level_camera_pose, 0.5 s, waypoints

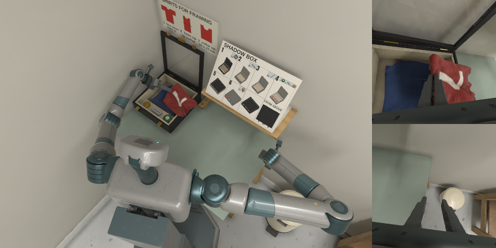R 344 1405 534, 22 94 26, 79 -1 -62, 42. L -237 1429 1078, 65 76 9, 67 -50 -55, 4. Base. Camera 1565, -8 87 49, 100 9 0
R586851384522594526579499438042 L441857520565576509567450445004 B500500500

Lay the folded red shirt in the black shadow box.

R586851384522594527579499438042 L429869531548585522575474439000
